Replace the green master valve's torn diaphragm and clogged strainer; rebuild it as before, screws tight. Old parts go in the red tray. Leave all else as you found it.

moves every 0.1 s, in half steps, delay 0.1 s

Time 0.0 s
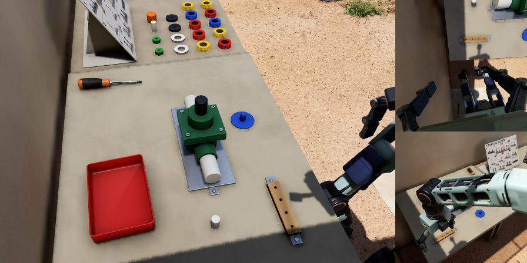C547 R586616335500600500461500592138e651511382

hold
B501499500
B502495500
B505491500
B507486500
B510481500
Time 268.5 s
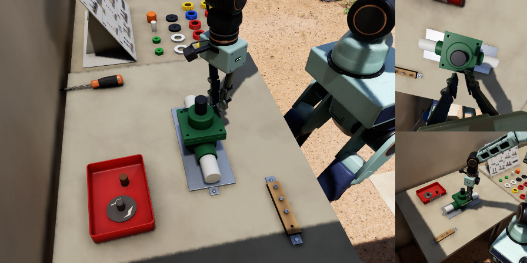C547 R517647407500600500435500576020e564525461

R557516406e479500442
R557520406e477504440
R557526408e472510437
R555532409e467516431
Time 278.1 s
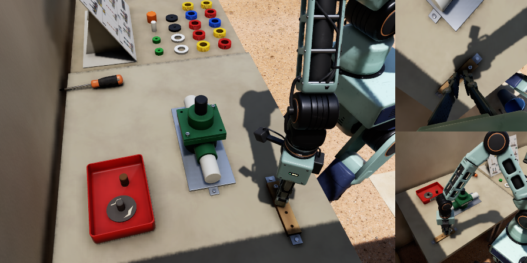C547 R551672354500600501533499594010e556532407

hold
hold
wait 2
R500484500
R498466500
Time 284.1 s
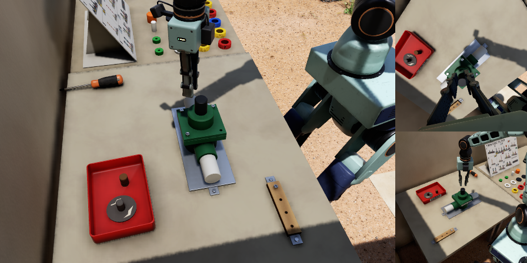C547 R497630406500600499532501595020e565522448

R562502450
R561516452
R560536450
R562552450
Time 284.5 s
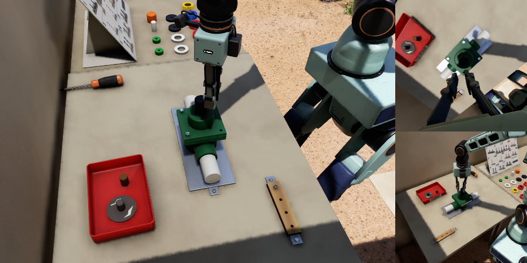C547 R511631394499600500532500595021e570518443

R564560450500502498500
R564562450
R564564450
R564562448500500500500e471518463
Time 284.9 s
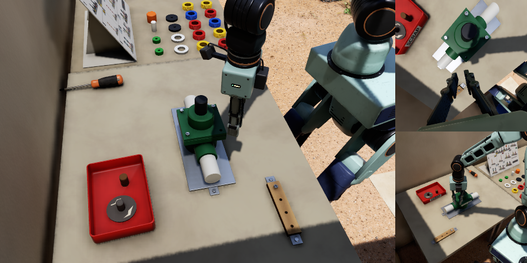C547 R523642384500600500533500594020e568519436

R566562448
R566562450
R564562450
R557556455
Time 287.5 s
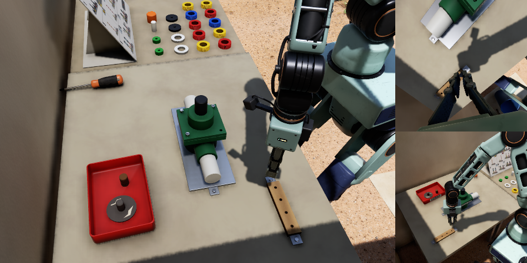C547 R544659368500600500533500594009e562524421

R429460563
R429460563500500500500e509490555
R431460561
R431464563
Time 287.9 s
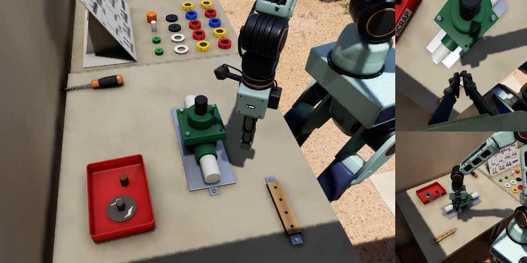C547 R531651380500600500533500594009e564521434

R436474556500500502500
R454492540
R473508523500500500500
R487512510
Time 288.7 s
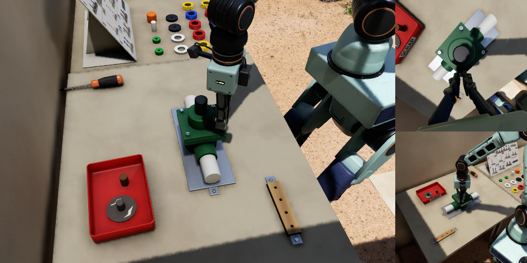C547 R516647393500600500533500594009e564522441

R502506496
R502504498502500502500
R500504500
R500508500
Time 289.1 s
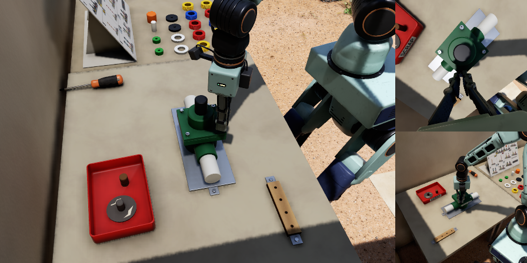C547 R517648393499600500533500594009e564522440

R500514500
hold
R500512500
hold
hold
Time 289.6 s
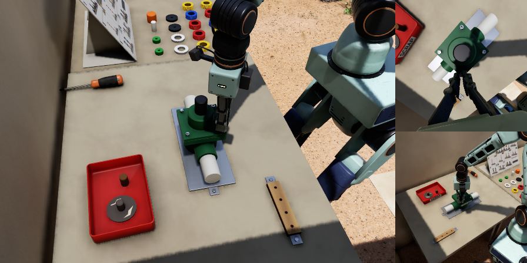C547 R517649393498600501533500594009e563522440

R500504500
R500496500
R500494500
hold
hold
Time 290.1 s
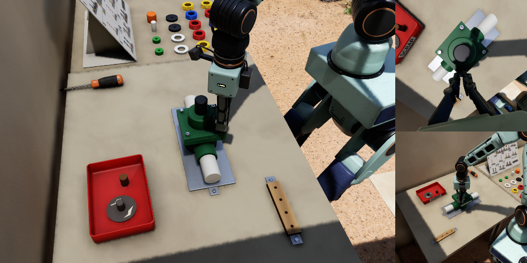C547 R517648393499600501533500594009e564522440

hold
R500508498
R500516498
R500514500
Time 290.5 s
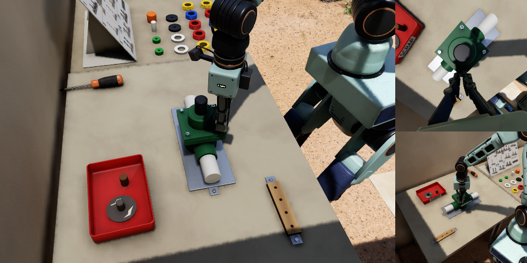C547 R516649392499600501533500594009e563522440

R500512500498500500500
hold
hold
R500504500
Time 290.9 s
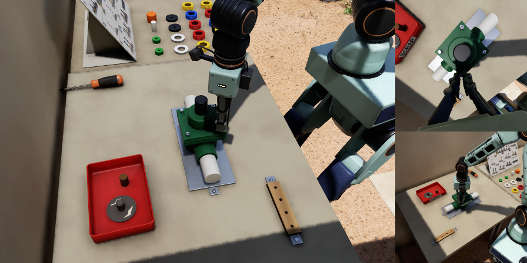C547 R517649392498600500533501594009e563522440

R500496500
Re501500506
hold
hold
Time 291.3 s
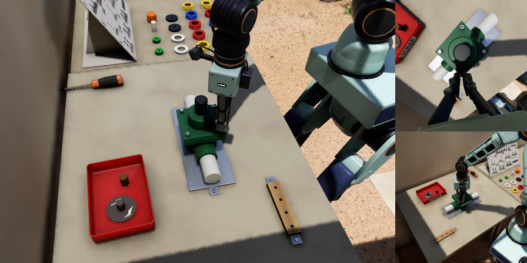C547 R517648392499600500533501594009e564522441

R500506500
R502514502500502500500
hold
hold
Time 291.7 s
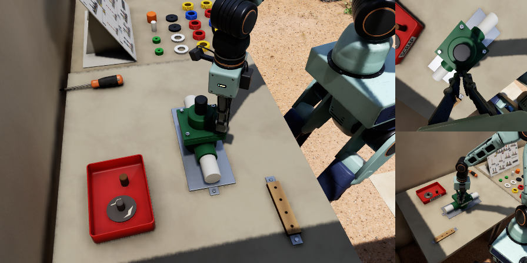C547 R517649392498600500534501594009e563522441

hold
R502502500
R502496500
R500494500
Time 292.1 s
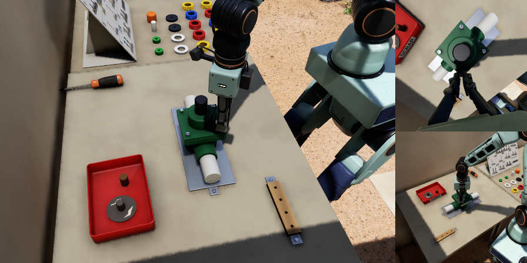C547 R517649392499600500534501594009e564522441

hold
hold
hold
R498500500
R496502502502498500500
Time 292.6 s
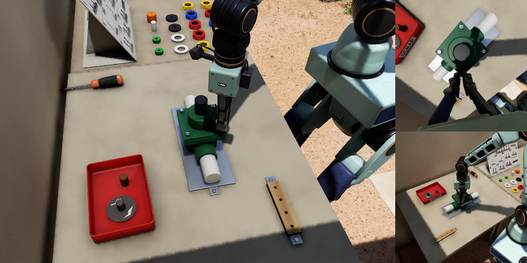C547 R517648392499600500534501594009e564521441

R496502502
R498502500
R500508500
R500514500
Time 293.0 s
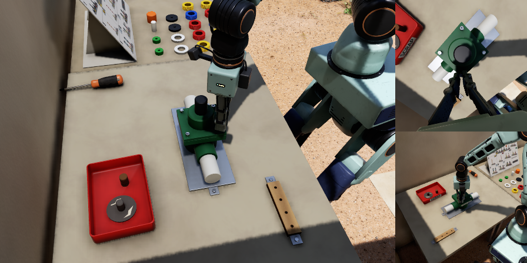C547 R516648393499600501533500594009e563522440

hold
R500512500
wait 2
R500504500
R500496500
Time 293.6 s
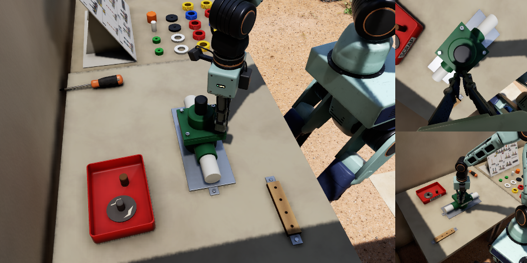C547 R516649393499600501533500594009e563522440

hold
R502496500
hold
hold
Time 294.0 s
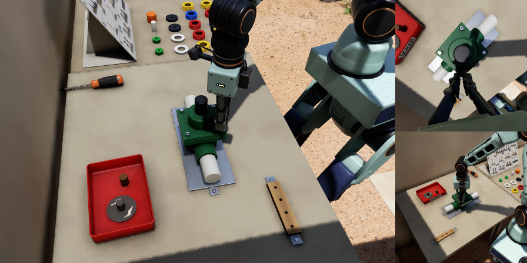C547 R516648393499600501533500594009e564522440

R500500498
R502500496498502502500
hold
hold
R500508500
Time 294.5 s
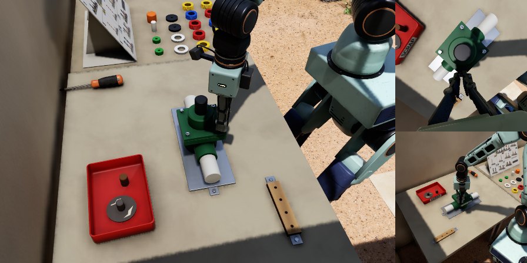C547 R517648392498600500534501594009e564521440

R500514500
R500512500
hold
hold
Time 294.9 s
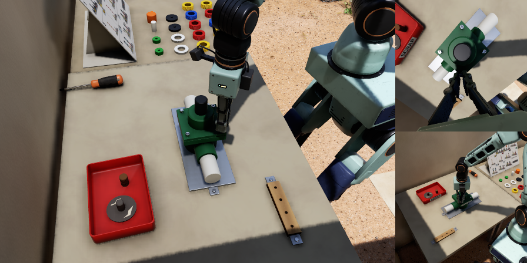C547 R517649392498600500534501594009e564522440

R500502500
R500496500
R500494500
hold
hold
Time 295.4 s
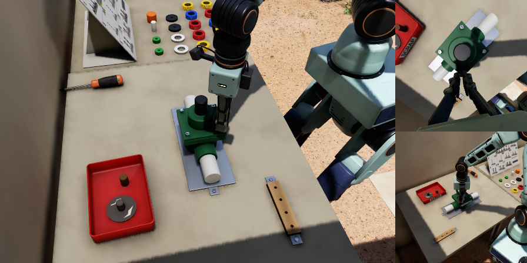C547 R517648392498600500534501594009e564521440

hold
R500500502500498498500
R498500504
hold
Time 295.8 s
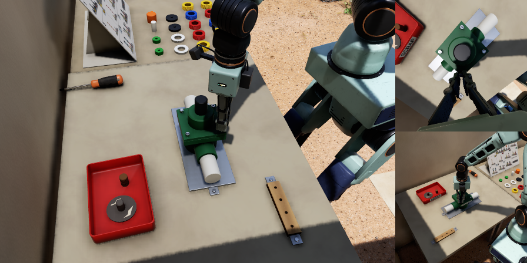C547 R517648393499600500533501594009e564521440

R500502502
R500508500502500500500
R500514500
R500512500
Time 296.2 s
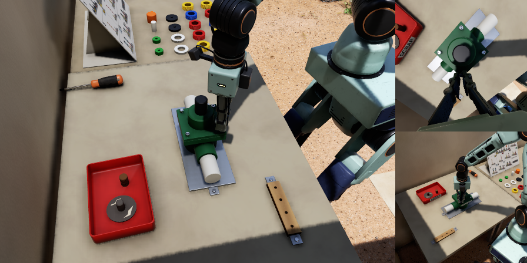C547 R516649393499600500533500594009e563522440

hold
hold
R500502500e495504509
R500496500e501502508
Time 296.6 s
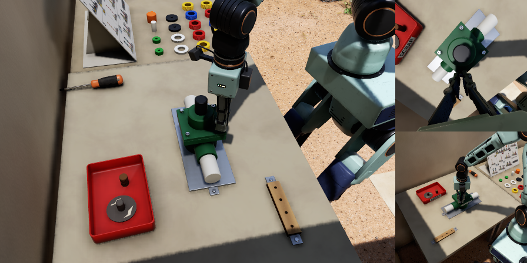C547 R516649393499600501533500594009e563522440

R500494500
hold
hold
hold
R504500498
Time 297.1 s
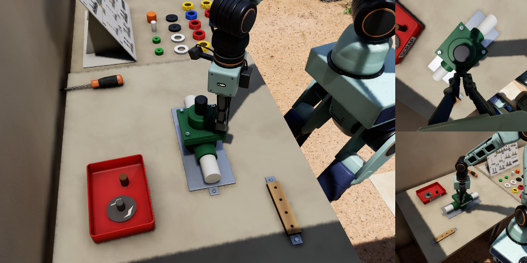C547 R516648393499600501533500594009e564522441

R506502497
R504502498498502500500
hold
R500506500500500500500
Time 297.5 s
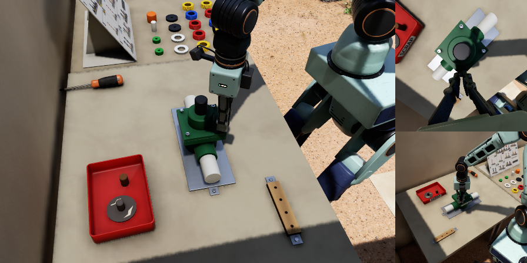C547 R517648392499600501533500594009e564522441

R502514500
R500512500
hold
hold
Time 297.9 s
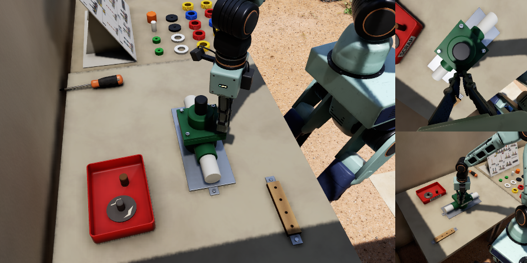C547 R517649392498600500533500594009e563522440

R500502500
R500496500
R500494500
hold
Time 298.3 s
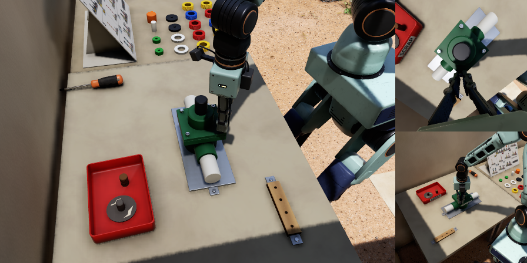C547 R517649392499600500533500594009e564522441

hold
hold
R496500500
R490502501
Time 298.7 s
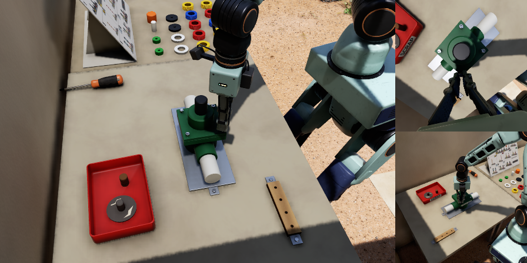C547 R517648392499600500533500594009e564522441

hold
hold
R500506500
R500514500
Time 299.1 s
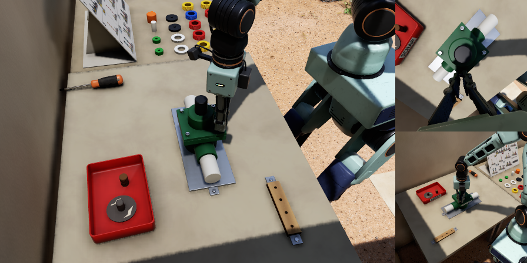C547 R516648393499600500533500594009e563522441

R500512500
hold
hold
R500504500
R500496500
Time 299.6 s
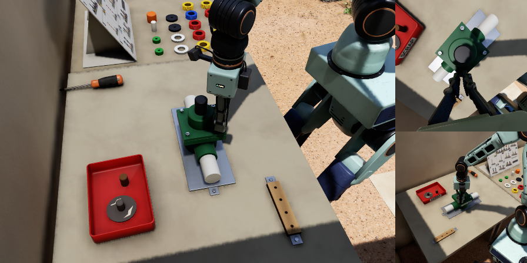C547 R516649393499600500533500594009e563522441

R500494500
hold
hold
hold
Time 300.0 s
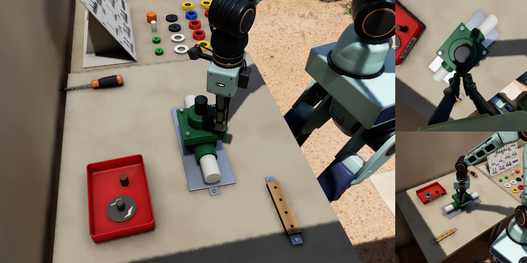C547 R516648393499600500533500594009e563522441

R502502498
R503502496
hold
hold
R500508500
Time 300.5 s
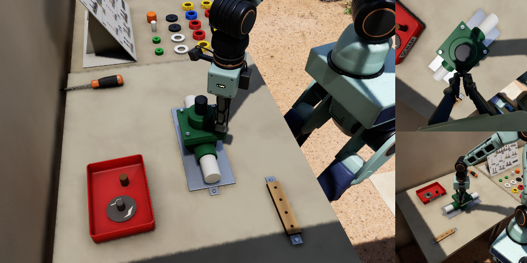C547 R516648392499600500533500594009e563522440

R500514500
R500512500
hold
hold
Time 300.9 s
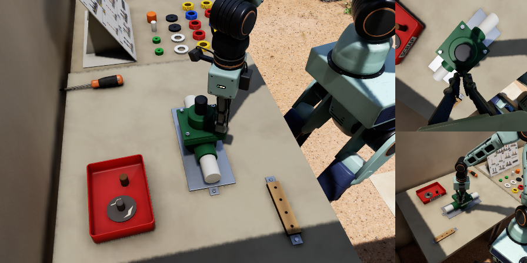C547 R516649392498600500533500594009e563522440

R500504500
R500496500
hold
R500496500
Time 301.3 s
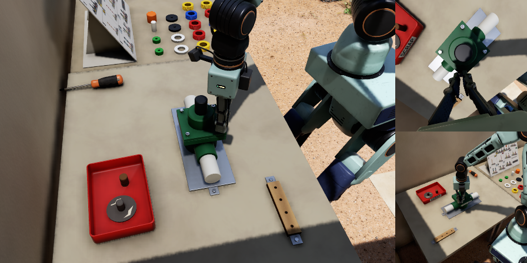C547 R516649392499600500533500594009e563522440

hold
hold
R502500504502500500500
R503500508
R503500506502500502500
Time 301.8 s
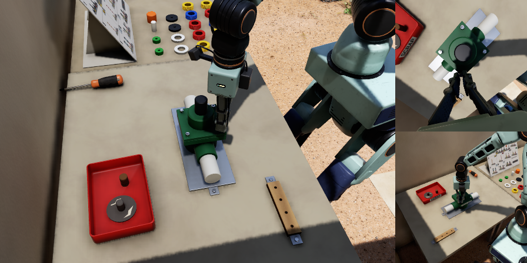C547 R516648392499600501533500594009e564522440

hold
R500508500
R500514500
R500510500
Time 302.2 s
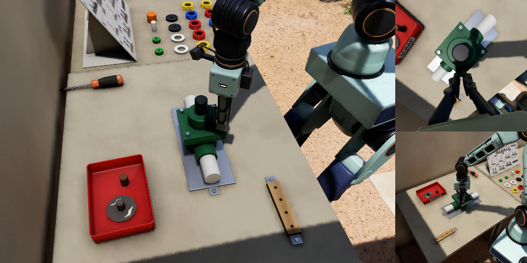C547 R517648393498600502533499594009e564522440

hold
hold
R500504500
R498498500
R496496500498500498500
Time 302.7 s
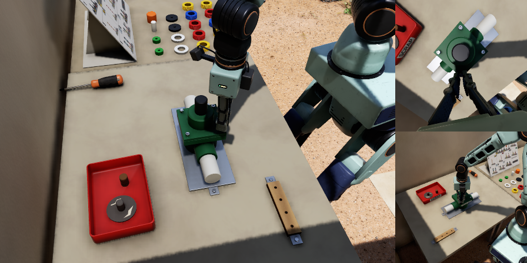C547 R517649393498600502533499594009e564522439

R496494502
R496496502498498498500
Re493502509
hold
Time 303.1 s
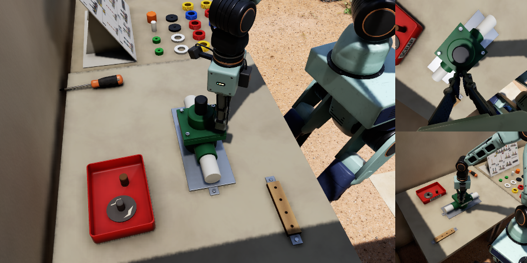C547 R516648393499600501533500594009e564522441

hold
hold
R502504500
R502508500
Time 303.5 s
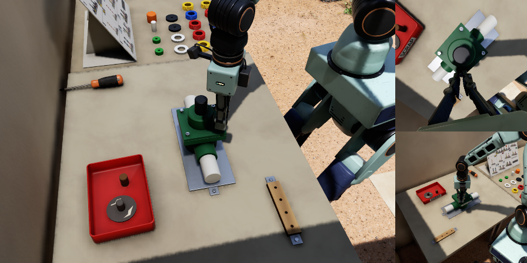C547 R516648393499600500533500595009e563522441

R502510500
R500510500
hold
hold
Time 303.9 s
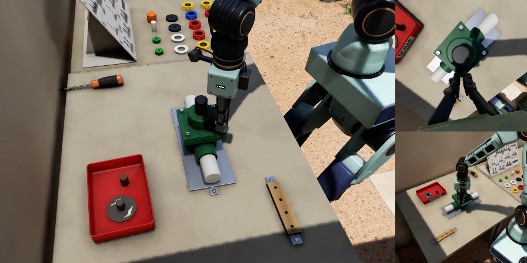C547 R516650393499600500532500595009e562522441

hold
R500506500
R500512500
R500510500
hold
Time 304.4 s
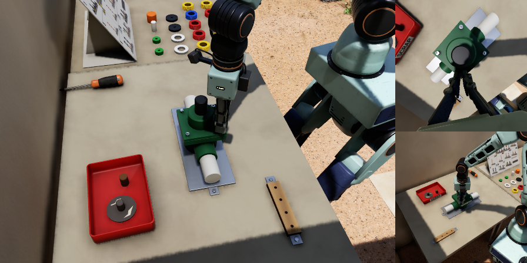C547 R516651393499600500532500595009e561523441

hold
R500500500500500500511
hold
hold
hold
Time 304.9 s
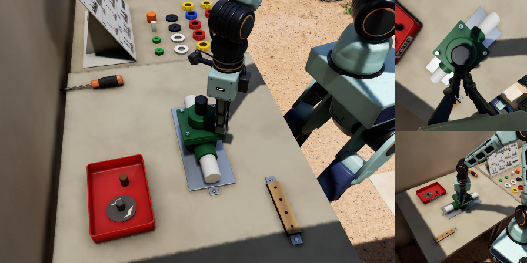C547 R516652393499600500533500595009e561523441

hold
hold
hold
R500490500
R500478500
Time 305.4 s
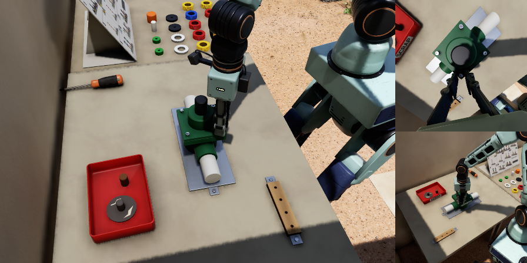C547 R516652393499600500532500595020e561523441

R498462500
R494448503500500500533
R482430514500498500500
R467418526502494500500
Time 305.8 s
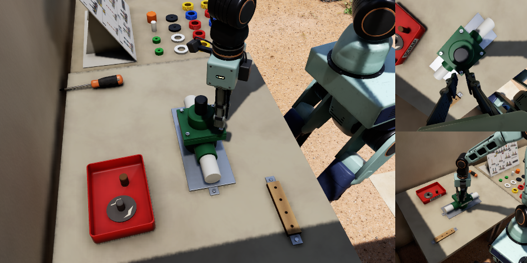C547 R515642394499600500532500595028e566520441

R452434538502492500500e515496522
R441458547502490502500e495506527
R432482555502488502500
R429496559502488502500
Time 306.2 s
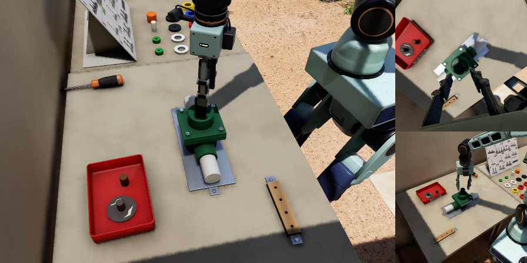C547 R505629403498600501526499597053e570519446

R427512559502488502500
R425522560500488504500
R423530562500486504500
R421534564503486506500e452540536
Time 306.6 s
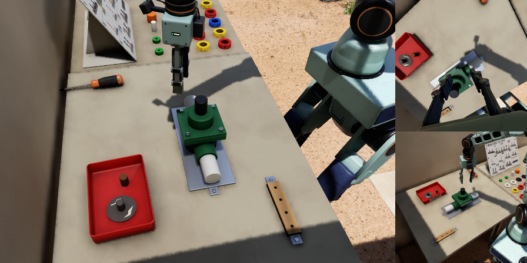C547 R489632416497600502517499599053e562524452

R419534564503486506500
R419534564501486506500
R419532564500486504500
R419532564501486506500
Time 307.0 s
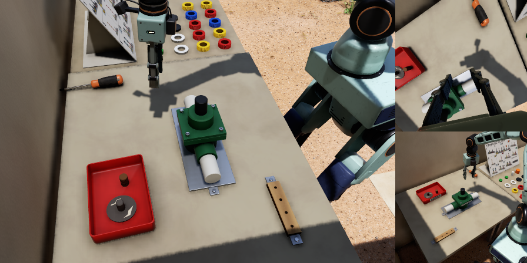C547 R472640430494600502506499600053e551534459

R419534564503486506500
R419534564503486506500e457562525
R419534562501486506500
R419534564501486506500
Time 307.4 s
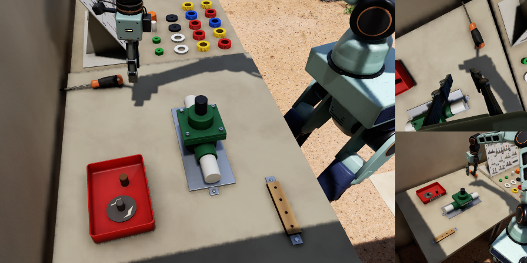C547 R455647445491600502495498600053e541546465

R419532564503486506500
R419532562502488504500
R424534558500488504500
R432536553501488506500
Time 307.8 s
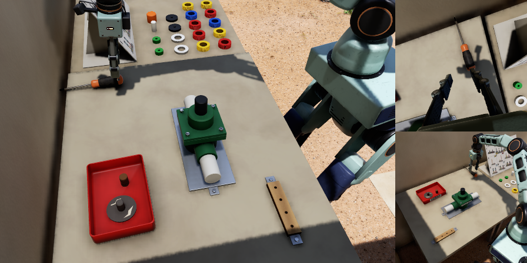C547 R438654459489599502486497599053e532563467

R454538536503492506500
R476534517502496504500
R491520505
hold
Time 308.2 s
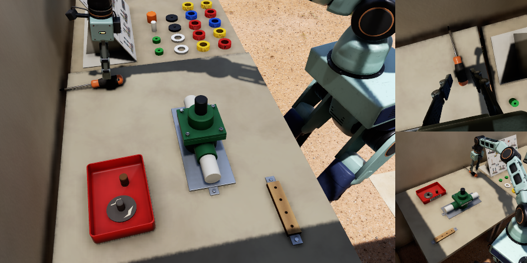C547 R430661466487599501480496598053e525578464

hold
hold
hold
hold
R498514498
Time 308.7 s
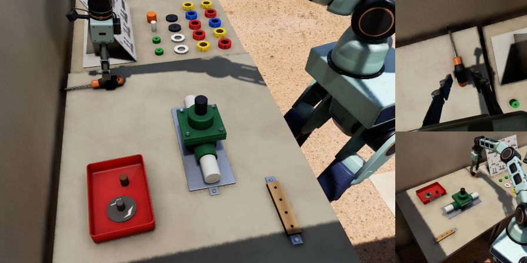C547 R429662466487599502480496598053e525579464

R498530498
R500538498
R500536498498498500500
R500528498
